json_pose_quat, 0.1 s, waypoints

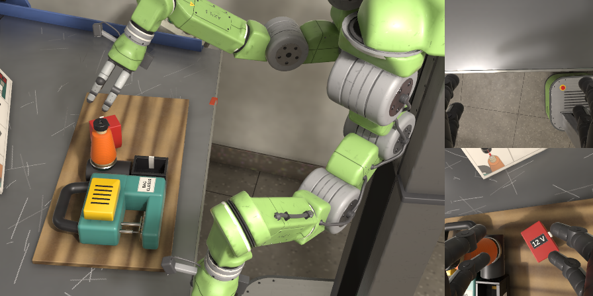R 584 -52 170, 47 25 -85, -3 -96 -29, 69, tips 18 -43 146, 18 43 146, -18 43 147, -18 -43 146. L 340 449 87, 20 0 -98, -8 -100 -1, 126, tips 18 74 147, 18 -74 147, -18 -74 147, -18 74 147. Base. Camera 339 1061 1008, -2 -75 -66, -100 -3 6
{"right": {"position": [0.584, -0.052, 0.170], "rotation": [0.141, -0.960, 0.048, -0.236], "gripper": 0.069, "thumb": [0.018, -0.043, 0.146], "index": [0.018, 0.043, 0.146], "middle": [-0.018, 0.043, 0.147], "ring": [-0.018, -0.043, 0.146]}, "left": {"position": [0.340, 0.449, 0.087], "rotation": [0.003, -0.994, 0.040, -0.100], "gripper": 0.126, "thumb": [0.018, 0.074, 0.147], "index": [0.018, -0.074, 0.147], "middle": [-0.018, -0.074, 0.147], "ring": [-0.018, 0.074, 0.147]}, "base": [0.000, 0.000, 0.000]}

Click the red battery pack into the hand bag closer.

{"right": {"position": [0.585, -0.065, 0.122], "rotation": [0.076, -0.921, -0.234, -0.302], "index": [0.018, 0.042, 0.146]}, "left": {"rotation": [0.003, -0.994, 0.040, -0.101]}}
